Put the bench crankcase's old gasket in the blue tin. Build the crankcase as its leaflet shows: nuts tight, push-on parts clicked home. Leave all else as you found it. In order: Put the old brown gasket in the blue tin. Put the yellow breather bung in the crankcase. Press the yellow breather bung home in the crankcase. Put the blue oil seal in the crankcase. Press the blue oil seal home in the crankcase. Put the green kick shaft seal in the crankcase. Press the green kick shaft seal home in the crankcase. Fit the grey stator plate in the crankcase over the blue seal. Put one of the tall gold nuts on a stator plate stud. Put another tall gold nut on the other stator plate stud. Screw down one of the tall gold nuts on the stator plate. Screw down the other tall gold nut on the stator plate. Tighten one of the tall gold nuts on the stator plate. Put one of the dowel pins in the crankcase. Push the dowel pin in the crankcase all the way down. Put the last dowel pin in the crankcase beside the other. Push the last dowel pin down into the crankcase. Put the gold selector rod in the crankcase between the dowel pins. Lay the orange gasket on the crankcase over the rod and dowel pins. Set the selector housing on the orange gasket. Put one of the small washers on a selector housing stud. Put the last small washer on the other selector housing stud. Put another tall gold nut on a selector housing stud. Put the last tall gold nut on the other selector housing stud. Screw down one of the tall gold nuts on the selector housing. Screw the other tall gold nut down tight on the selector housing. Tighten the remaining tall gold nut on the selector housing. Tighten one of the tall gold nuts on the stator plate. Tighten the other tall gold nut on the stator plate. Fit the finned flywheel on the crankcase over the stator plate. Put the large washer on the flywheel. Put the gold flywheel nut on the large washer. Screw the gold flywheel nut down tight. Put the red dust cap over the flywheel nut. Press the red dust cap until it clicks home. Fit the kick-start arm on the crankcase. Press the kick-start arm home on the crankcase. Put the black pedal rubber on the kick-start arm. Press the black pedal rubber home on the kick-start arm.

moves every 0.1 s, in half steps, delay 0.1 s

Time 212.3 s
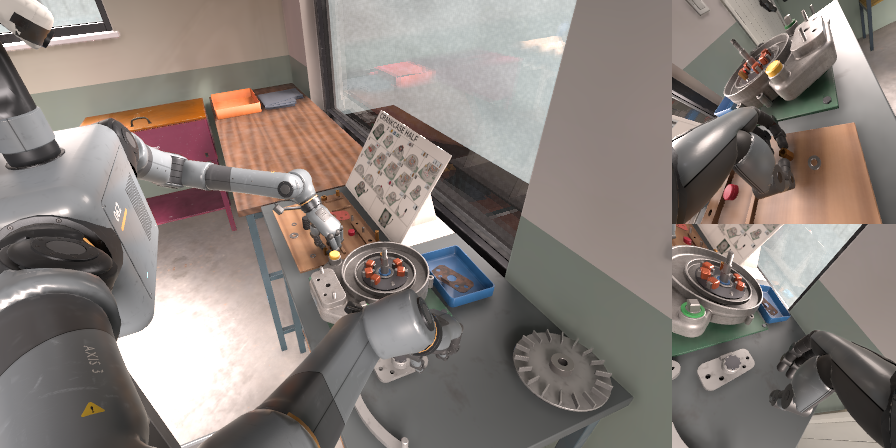C535 R531644347500600498570501572029t517524624i526570625m506570625r487540566e472559258 L482674456499600501422499563004t517469608i525441609m506456575r487460566e378608475

Lt500502499i500501499
Lt501500499i500501499m500500498r500500498
Lm500500497r500500497
Lt501497499i500503499
Lm500500497r500500497
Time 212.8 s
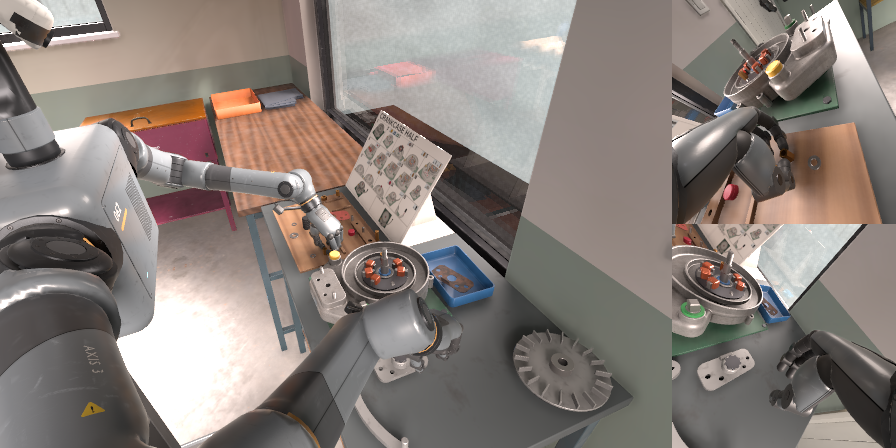C535 R531644347500600498570501572029t517524624i526570625m506570625r487540566e472559258 L482674456499600501422499563003t517470607i525443609m506456572r487460564e378608475

Lm500500497r500499498
Li500503499r500499498
L500494500
L501480497t500497500m500500499
L506466491500498500500r500500499
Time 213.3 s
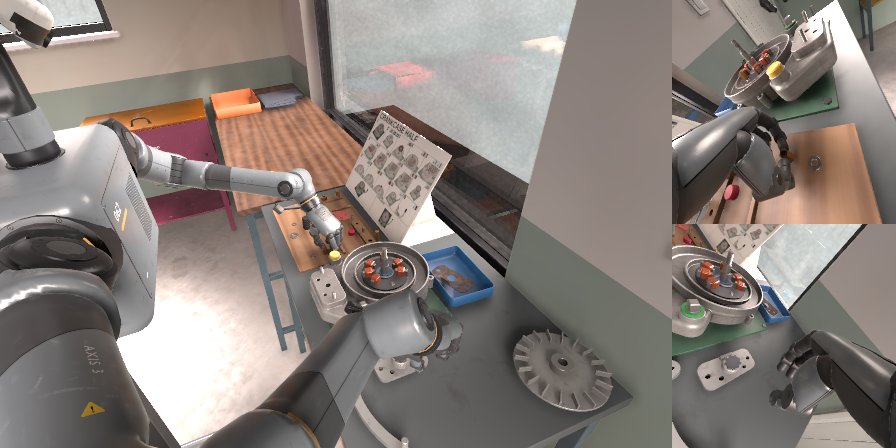C535 R531644347500600498570501572029t517524624i526570625m506570625r487540566e472559258 L482672456499600501422499563003t517469607i525444609m506456569r487459561e378608476

L516456481500496500500m500500499
L528450466500492500500
L540446450500490500500t501497499
L549444439500488500500m500500499
L553442437500486500500
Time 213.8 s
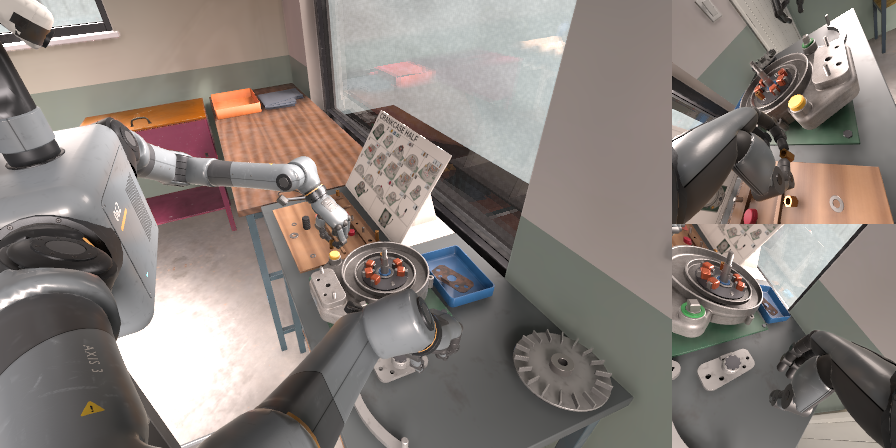C535 R531644347500600498570501572029t517524624i526570625m506570625r487540566e472559258 L491658445499600501417499556002t517469608i525444609m506456568r487459561e385608475

L554440434498484501500r500500499
L554440434499484498500
L555444433499486498500
L555446433500486500500
L558452429500484500500
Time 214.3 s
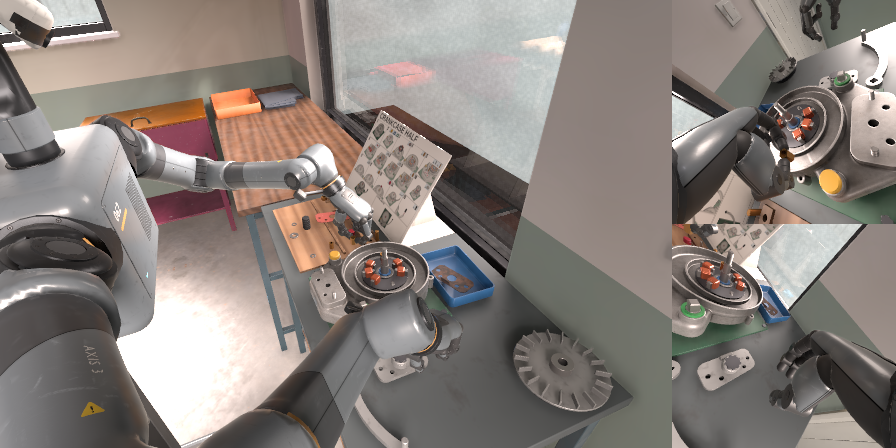C535 R531644347500600498570501572029t517524624i526570625m506570625r487540566e472559258 L506642427499600500410499544002t517469608i525444609m506456567r487459560e404611470

L561462427500484500500
L563472426499484498500
L559484428499484498500
L548508440500486500500
L531538462500492500500
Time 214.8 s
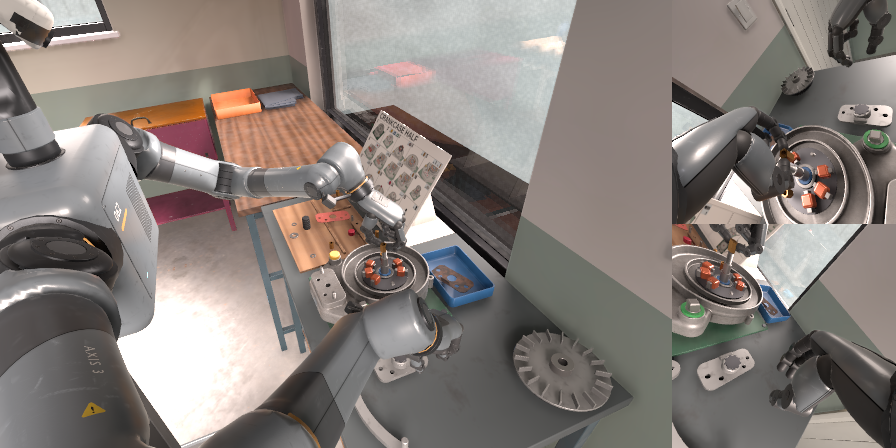C535 R531644346500600498570501572029t517524624i526570625m506570625r487540566e472559258 L523637408499600500405499530002t517469608i525444609m506456567r487459560e424611458

L516558481499496498500
L506562494
L500552500
L498538501
L498524501
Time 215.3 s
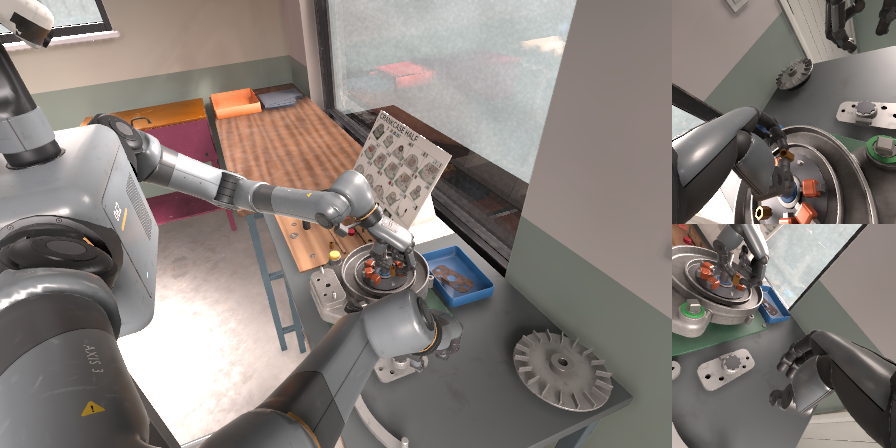C535 R531644347500600498570501572029t517524624i526570625m506570625r487540566e472559258 L525651406499600500404499529002t517469608i525444609m506456567r487459560e423615454

L499514498
L500508500
hold
hold
hold
L499502498
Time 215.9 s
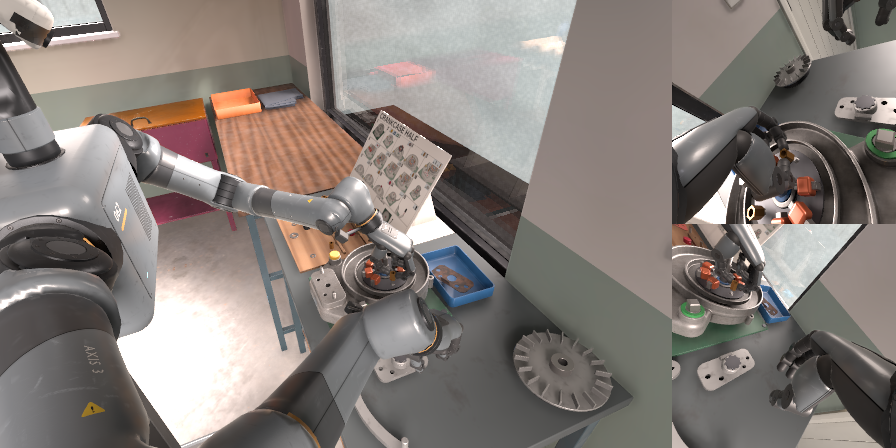C535 R531644347500600498570501572029t517524624i526570625m506570625r487540566e472559258 L525653405499600500404500529002t517469608i525444609m506456567r487459560e422616453

L499506498501500502500
L501510497503500501500
L502508499
L500508500
L500506500
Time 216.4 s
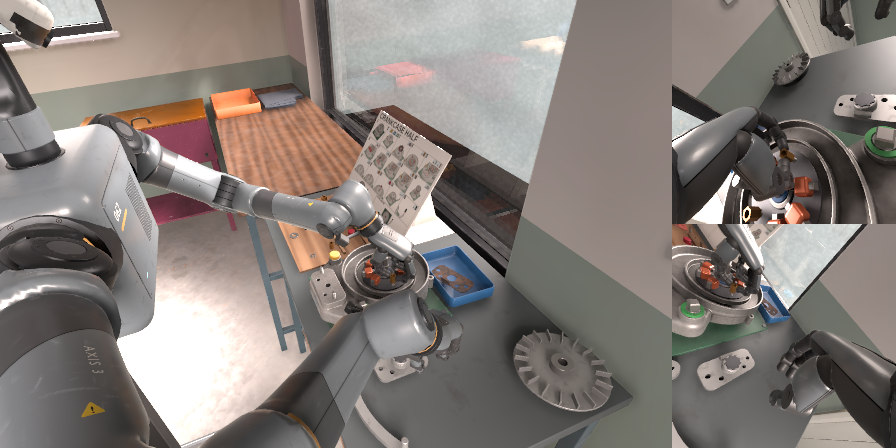C535 R531644346500600498570501572029t517524624i526570625m506570625r487540566e472559258 L525655405499600501404499529002t517469608i525444609m506456567r487459560e422616453

L500506500
L500504500
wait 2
Lt500498499i500501499
Lt500499500i500500501
Lt500501500i500499500
Lt500502500i500498500
Lt500503500i500497500
Lt500504500i500497500
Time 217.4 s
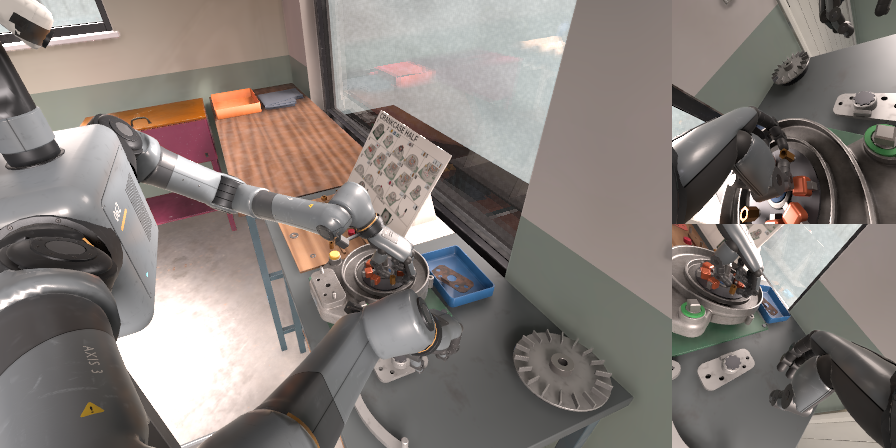C535 R531644346500600498570501572029t517524624i526570625m506570625r487540566e472559258 L525656405499600501404499529005t516470607i525442609m506456567r487459560e422617452

Lt501504500
hold
Lt501503501
hold
Lt501503501
L497502499
L497496499t502502501
L497486499
L497480499t502501500
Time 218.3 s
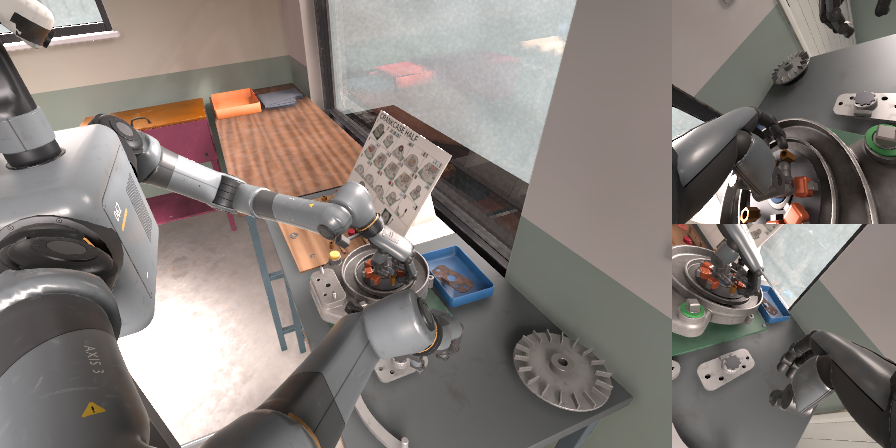C535 R531644347500600498570501572029t517524624i526570625m506570625r487540566e472559258 L525655405499600501404498529009t517474607i525440609m506456567r487459560e422616453

L500476500t500499500i500498500m500500502r500500502
L500482500t499496500m500500504r500501504
L500492500i500498500m500500506r500501505
Lt500497500m500500505r500501505
hold
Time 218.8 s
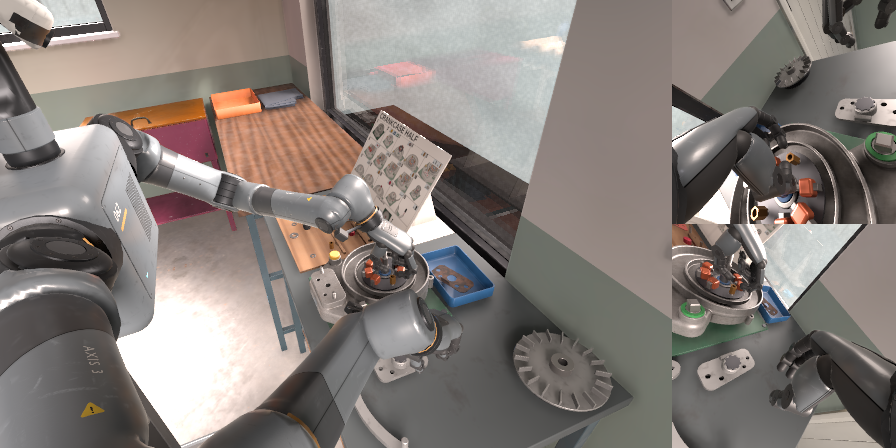C535 R531644346500600498570501572029t517524624i526570625m506570625r487540566e472559258 L525651405499600501404499529008t517471608i525438609m506456572r487460564e423616453

L500500500m500500502
L500496500t500499500
L500488500
L500484500
L500482500
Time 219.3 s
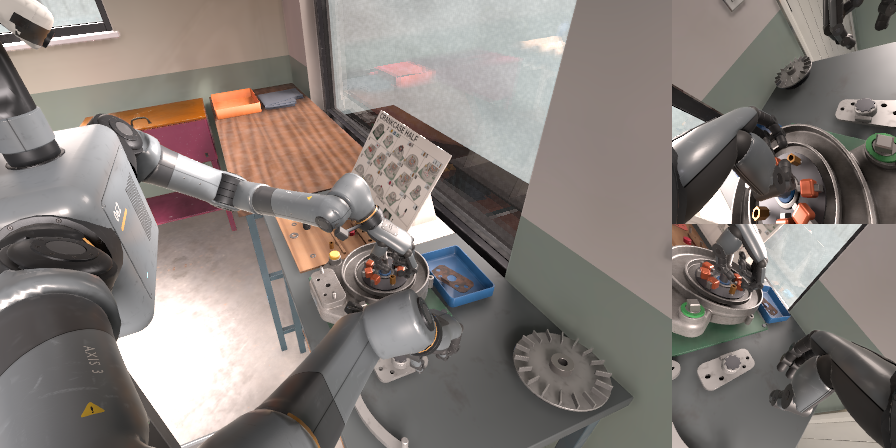C535 R531644346500600498570501572029t517524624i526570625m506570625r487540566e472559258 L525650405499600501404499529006t517470608i525438609m506456575r487460566e423615453

L500484500
hold
hold
hold
Lt503498501i500496502m500500501
Lt524487502i502478509m500500515r500500507
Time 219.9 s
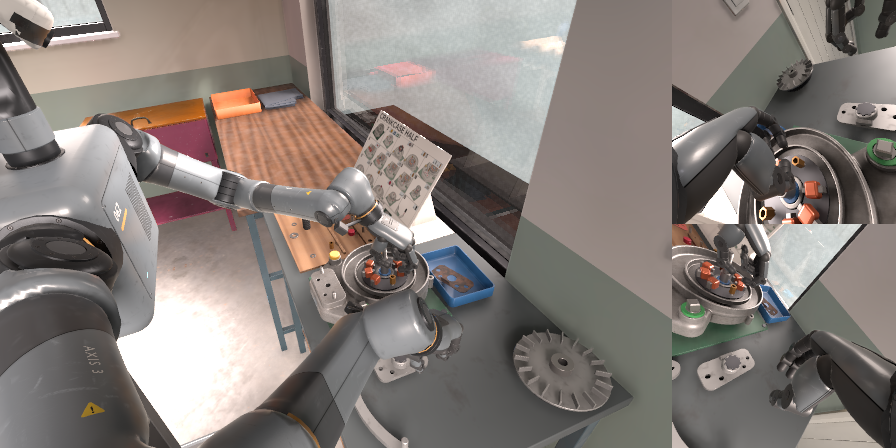C535 R531644346500600498570501572029t517524624i526570625m506570625r487540566e472559258 L525647405499600501404499529006t517470608i525438609m506456575r487460566e424615454

Lt542469496i504452507m500471544r500491533
Lt545453482i507434492m500419543r497451552
Lt525444469i506446483m500399515r492408533
Lt501453469i503469483m500420488r492408502
Lt489471480i501488490
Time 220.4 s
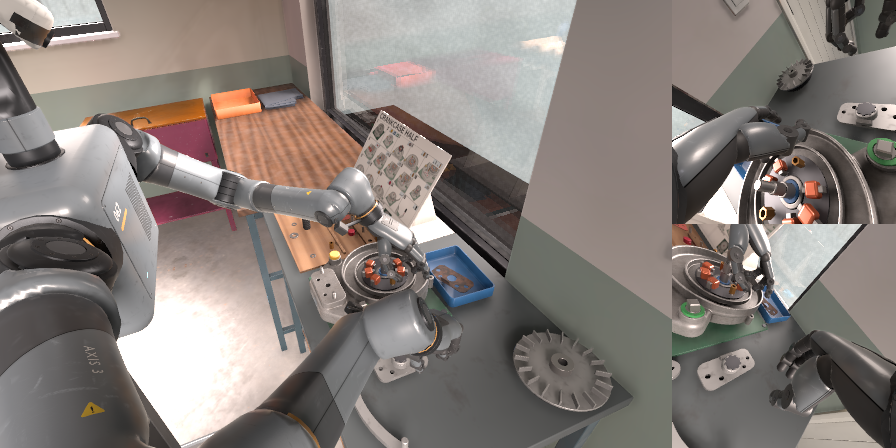C535 R531644346500600498570501572029t517524624i526570625m506570625r487540566e472559258 L525647405499600501404499529031t571418589i532367606m506372620r482397621e424615454

Lt490488493i500497498m500491493
Lt494501504i499506506m500523513r501505503
Lt493511512i498516513m500579513r505552518
Lt485518516i498520515m500603475r508594494
Lt478520514i498521513m500581447r507589455
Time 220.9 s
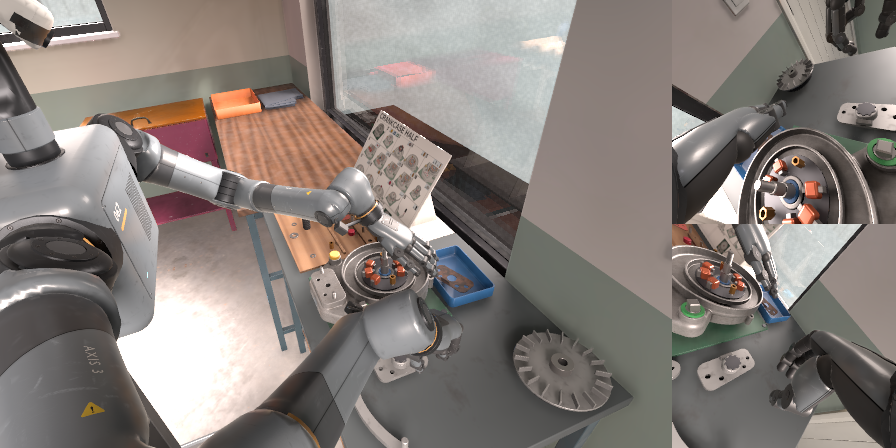C535 R531644346500600498570501572029t517524624i526570625m506570625r487540566e472559258 L525647405499600501404499529001t556405584i532371609m506403626r482391618e424615454

Lt482515508m500535448r504552444
Lt489505501
Lt497504501i500504502
Lt499502501m500499495r500500494
L498492501r500499495
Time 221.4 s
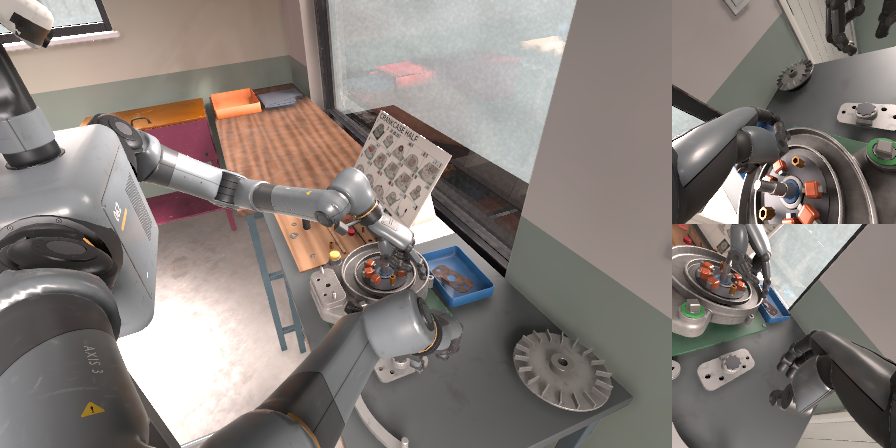C535 R531644346500600498570501572029t517524624i526570625m506570625r487540566e472559258 L525647405499600501404499529000t536421594i530389620m506461569r487463564e424615454

L498482501m500499496
L496476500500494500500
L487476498500486500500
L482482497500478500500
L477488497500472500500
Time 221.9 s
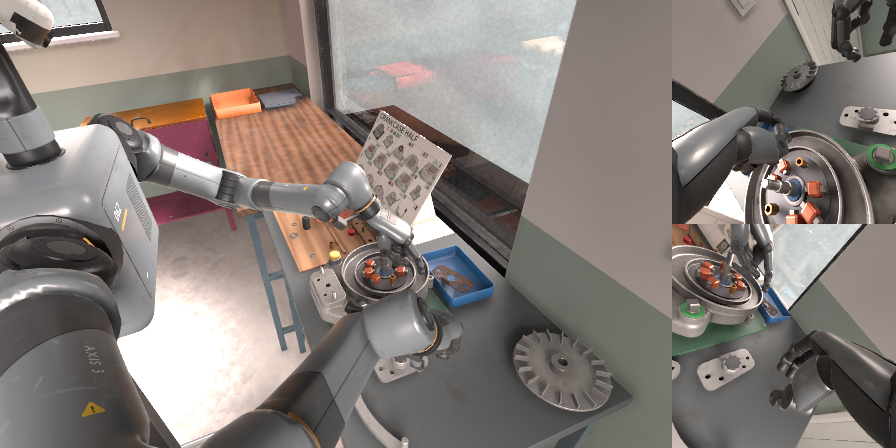C535 R531644347500600498570501572029t517524624i526570625m506570625r487540566e472559258 L523642405499600501402499522000t535423595i530390620m506460564r487462559e423615454

L472492496498470501500
L472492496500468500500
L472492496501466502500
L472492496501466502500e495510489
L472494496500466500500
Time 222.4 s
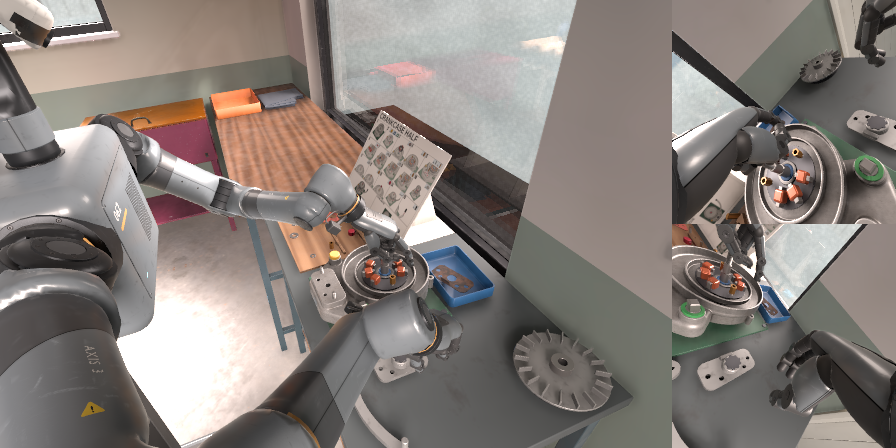C535 R531644347500600498570501572029t517524624i526570625m506570625r487540566e472559258 L516640404499600500400499491000t535423595i530390620m506460564r487462559e420619451

L472494496500466500500
L472492496501468502500
L473492498501468502500
L475498497500470500500
L476508496500472500500
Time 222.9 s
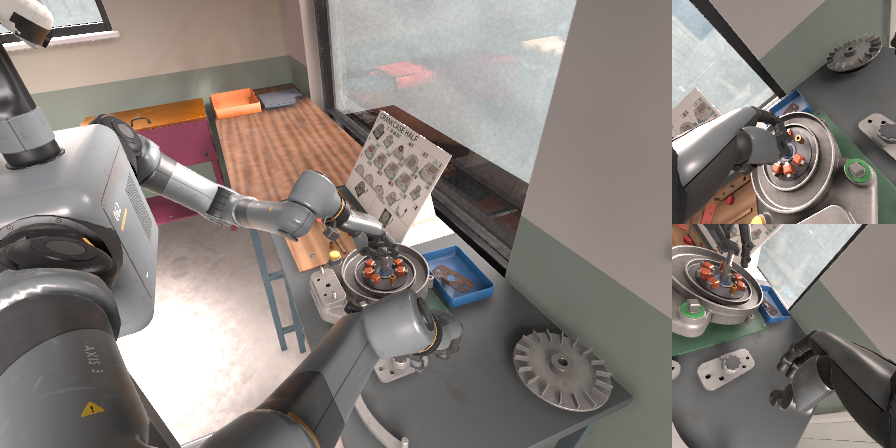C535 R531644346500600498570501572029t517524624i526570625m506570625r487540566e472559258 L508638403499600499408499460000t535423595i530390620m506460564r487462559e418623445

L482524497501480502500
L491540501501490502500
L498542501
L500534500
L500522500
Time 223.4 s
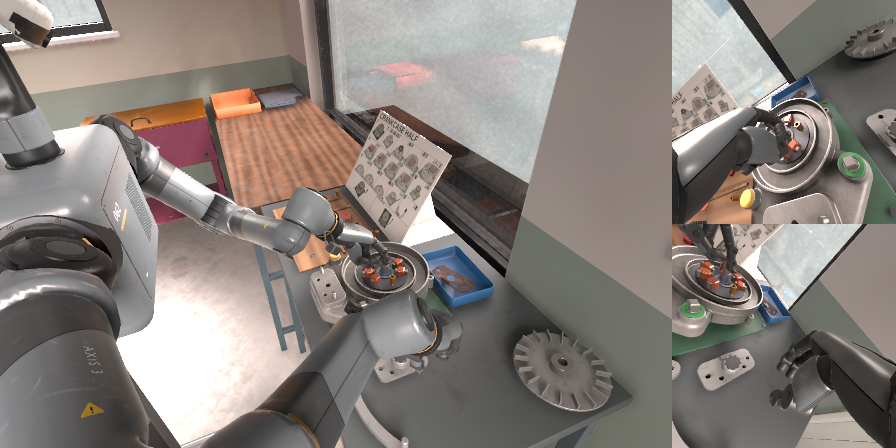C535 R531644347500600498570501572029t517524624i526570625m506570625r487540566e472559258 L505646403499600499414499449000t535423595i530390620m506460564r487462559e415626443

L500512500e499498506
L500508500
hold
hold
hold
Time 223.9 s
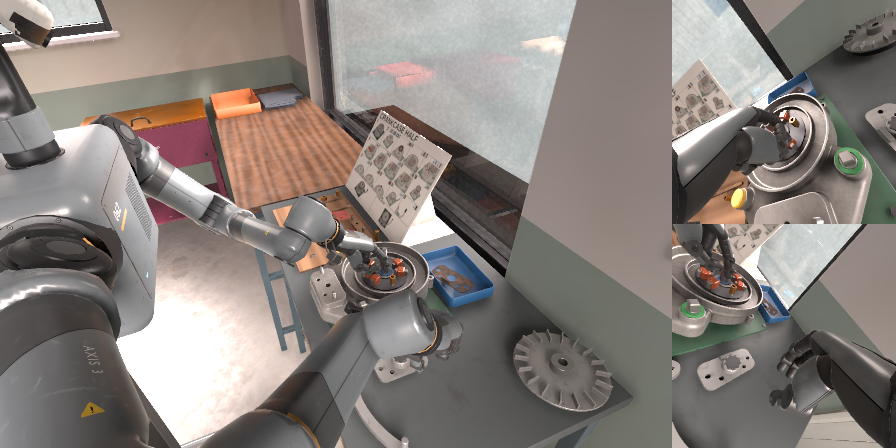C535 R531644346500600498570501572029t517524624i526570625m506570625r487540566e472559258 L505649403499600499414499449000t535423595i530390620m506460564r487462559e415626444

L500506500
L499514498
L499522498
L505522497
L525514492
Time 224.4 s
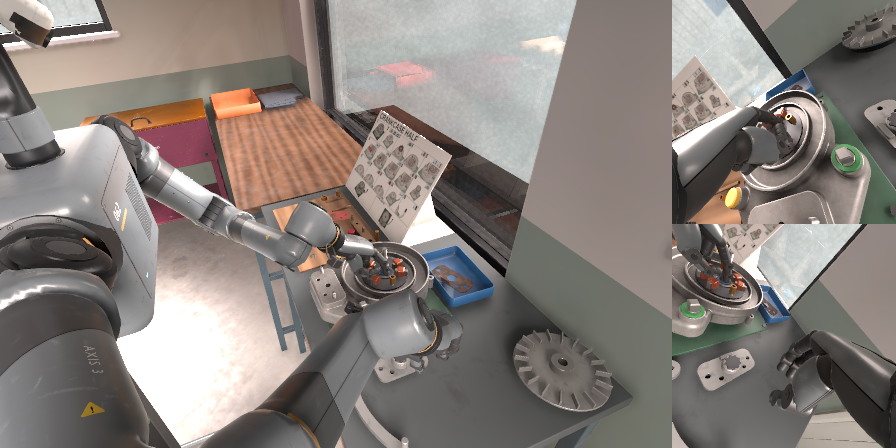C535 R531644346500600498570501572029t517524624i526570625m506570625r487540566e472559258 L505653402499600499414499449000t535423595i530390620m506460564r487462559e414626443

L541506482
L526500465
L497498453499500498500
L467500469
L450500495
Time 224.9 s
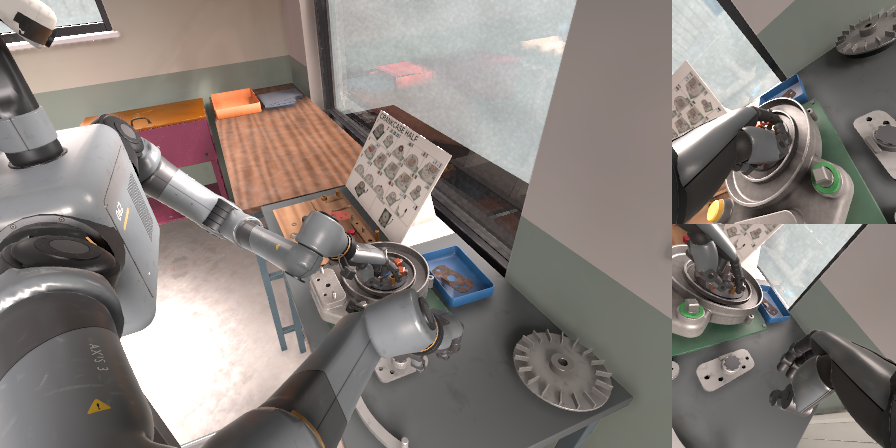C535 R532645346500600498570501572029t517524624i526570625m506570625r487540566e472559258 L508654395499600499414499449000t535423595i530387619m506460564r487462559e418627438

L469498530i499505502e475502527
L500500547e492494529
L531502528i500501500
L546502498i500499500
L525500468
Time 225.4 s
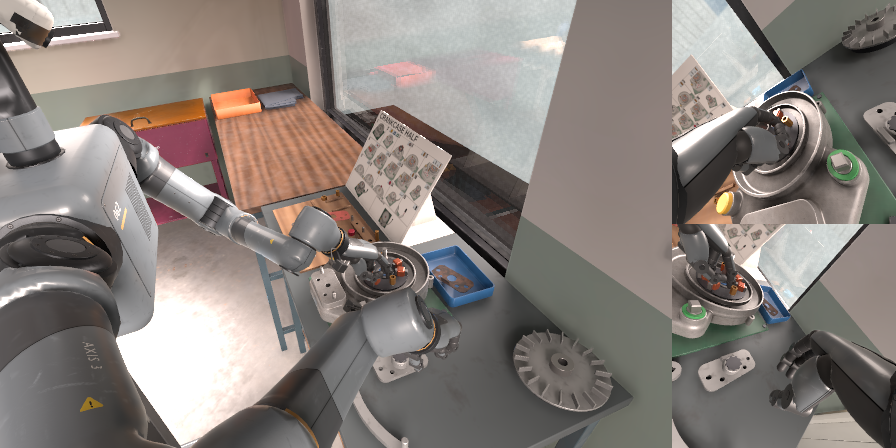C535 R531644347500600498570501572029t517524624i526570625m506570625r487540566e472559259 L510654401499600499414499448000t535423595i529391621m506460564r487462559e418626441

L494498452i500499500
L464498468
L450500498i499505502
L472500531i500503501
L504500545
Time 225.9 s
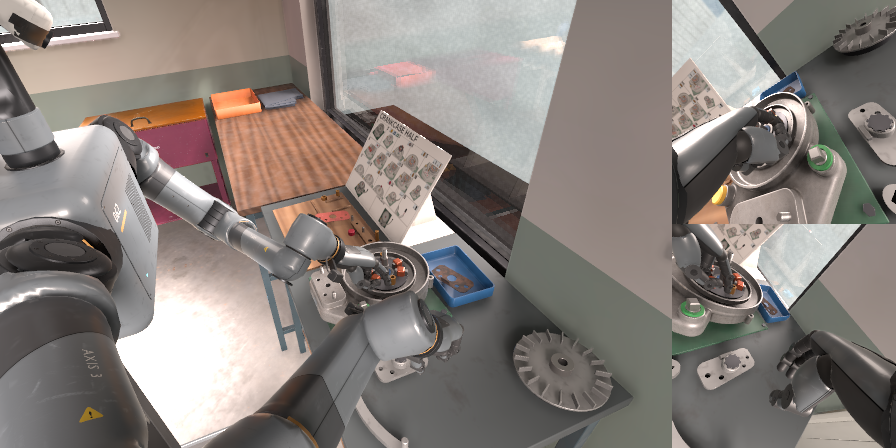C535 R531644346500600499570501572029t517524624i526570625m506570625r487540566e472559258 L504653398500600499414500449000t535423595i530390621m506460564r487462559e414627441

L532502525
L545502496
L525500468e532490483
L495498454
L467498469
